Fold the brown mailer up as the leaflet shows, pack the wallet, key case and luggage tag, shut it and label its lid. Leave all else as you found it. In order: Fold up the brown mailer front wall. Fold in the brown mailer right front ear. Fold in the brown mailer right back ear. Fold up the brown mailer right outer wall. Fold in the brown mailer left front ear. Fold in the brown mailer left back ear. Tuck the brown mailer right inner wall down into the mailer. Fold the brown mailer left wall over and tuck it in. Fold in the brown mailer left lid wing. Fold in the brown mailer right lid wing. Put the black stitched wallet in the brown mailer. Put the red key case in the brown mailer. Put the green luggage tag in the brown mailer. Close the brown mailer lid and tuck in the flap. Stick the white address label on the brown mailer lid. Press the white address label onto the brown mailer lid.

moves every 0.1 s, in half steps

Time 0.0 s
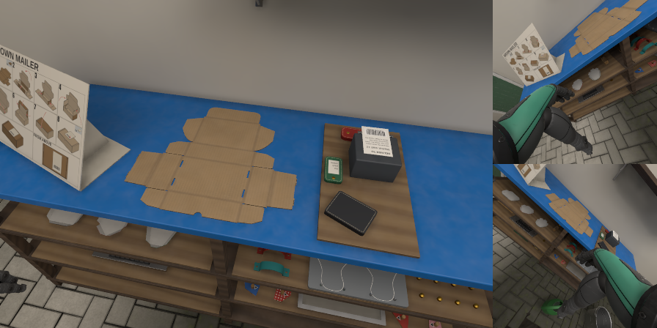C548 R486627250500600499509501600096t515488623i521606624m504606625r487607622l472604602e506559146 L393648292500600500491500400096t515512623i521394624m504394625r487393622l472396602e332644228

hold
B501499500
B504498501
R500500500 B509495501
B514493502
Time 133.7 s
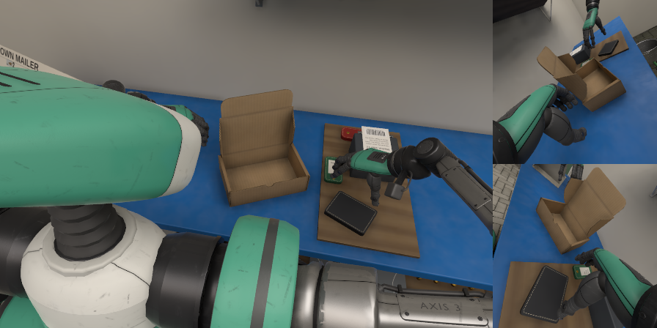C548 R565656371500600508428494569096t515487623i521605625m504606625r488607622l472605602e578582274 L463648399520598506406521474050t515486624i521421625m504421626r487420621l473418610e357630360

R511518466514488478500
R509514476510492484500
R504510485506494489500
R503504492
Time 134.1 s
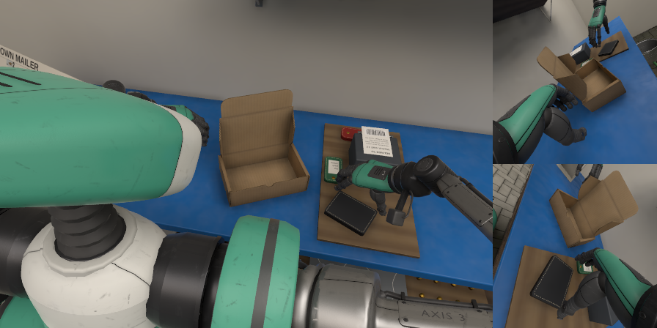C548 R568659366511598517424498564096t515487623i521605625m504606625r488607622l472605602e575578269 L463648399520598506406521474050t515486624i521421625m504421626r487420621l473418610e357630360

hold
hold
R500500500
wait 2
R499498498
hold
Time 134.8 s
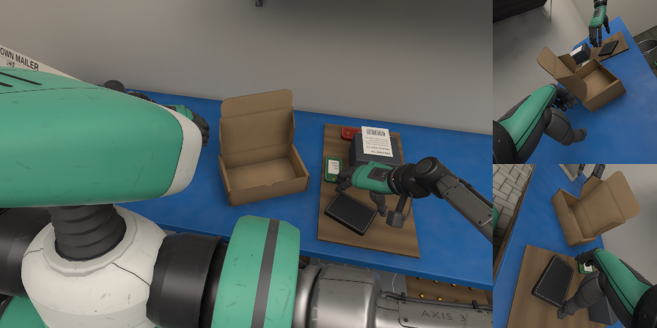C548 R568659365512598517423498564096t515487623i521605625m504606625r488607622l472605602e575577268 L463648399520598506406521474050t515486624i521421625m504421626r487420621l473418610e357630360

R497498499
hold
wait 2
Rt500499500i500504499m500501500
Rt500492497i500511495m500506497r500503499
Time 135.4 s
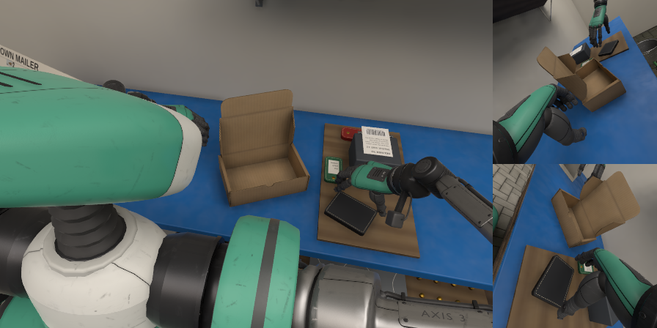C548 R567659365512598517423499564096t515487623i521605625m504606625r488607622l472605602e575577268 L463648399520598506406521474050t515486624i521421625m504421626r487420621l473418610e357630360

Rt499485491i499516491m500513492r500510495l500505496
Rt501480487i499518487m500520486r500516490l499511491
Rt500485487i500515487m500514489r500516488l499514488
Rt501491492m500511491l498516485
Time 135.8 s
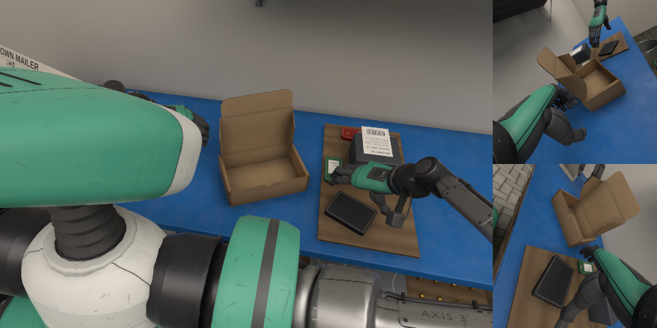C548 R567659365512598517423499564096t515469612i521623613m504623615r487619614l472610598e575577268 L463648399520598506406521474050t515486624i521421625m504421626r487420621l473418610e357630360

Rt499497496r500508493
Rt500499498r500506495
Rt500501500i500499501m501499501r500499501l500499501
R497516503500498500500t500506506i500493506m501493506r500495504l501495505
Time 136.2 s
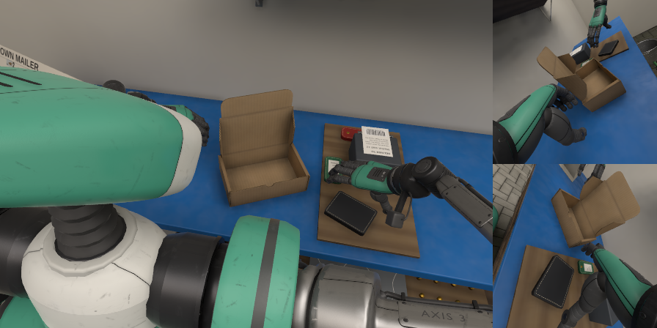C548 R567659365512598517423499564096t515464606i521630607m504630609r487630606l470623586e575577268 L463648399520598506406521474050t515486624i521421625m504421626r487420621l473418610e357630360

R492540510500496500500t500510509i500491508m500492507l501497503
R490558511500496500500t500503503i500498501m500499500r500496503l501498502
R494562507500496500500i500498501m500498501r500497502
R499554503500496500500t500501500i500496503m500496503r500496504l501498502
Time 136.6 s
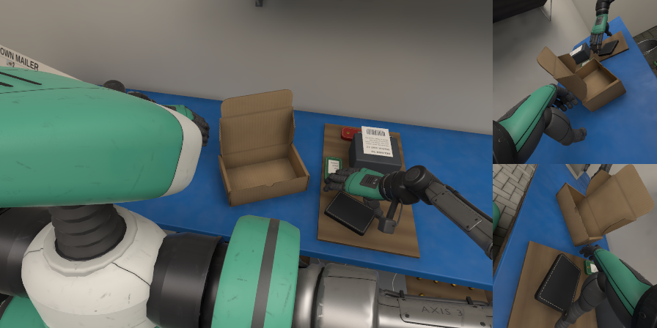C548 R566668367512598517422498562096t515470612i521624612m504624613r487623611l471619590e578583272 L463648399520598506406521474050t515486624i521421625m504421626r487420621l473418610e357630360

R500544500i500496504m500496504l500498503
R499526498t500503502i500497502m500497502l500498503
Rt500502502i500499501m500499501l500498502
Rt500502501r500499500
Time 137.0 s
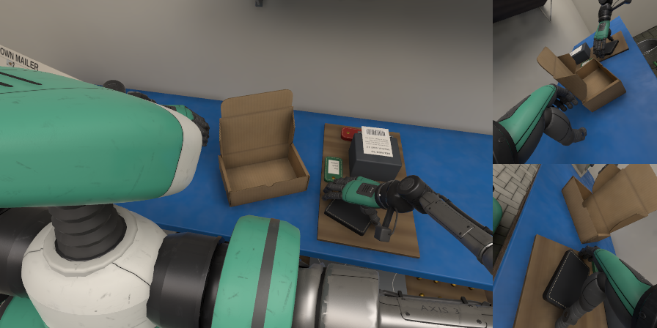C548 R566675367511598517421498561096t515473614i521619616m504620617r488620614l471616593e579587273 L463648399520598506406521474050t515486624i521421625m504421626r487420621l473418610e357630360

R500498500t500499500i500498501m500499501
Rt500504502i500494503m500496502r500492505l500493505
Rt500502502i500495503r500496503l500497503
Rt500508505i500492505m500492505r500492505l500494505
